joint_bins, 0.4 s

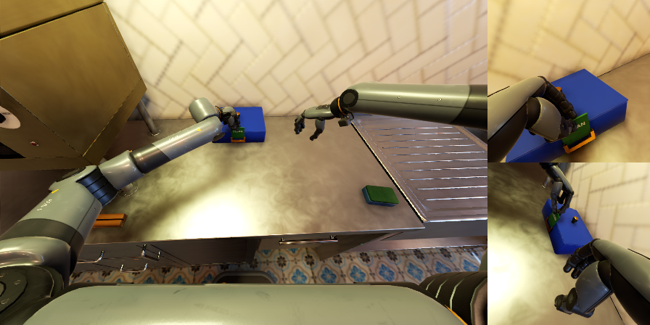R joints 93 82 -102 106 116 -32 -20, 607 -242 1041, 2 3 -100, 67 74 4, 41, tips 17 18 123, 26 75 124, 6 75 125, -15 75 121. L joints 50 40 -55 93 37 -49 67, 693 30 1003, 9 -40 -91, -99 6 -13, 0, tips 16 -39 123, 24 -55 124, 6 -52 125, -14 -43 56. Torso joints 717. Base. Head 0 52. Camera 126 0 1466, 62 0 -78, 0 -100 0

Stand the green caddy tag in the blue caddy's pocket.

128 128 128 128 128 128 128 109 128 128 128 128 128 128 128 128 128 128 128 128 127 127 127 127 126 129 128 1 128 128 128 128 128 128 128 128 128 128 128 128 128 128 128 128 128 128
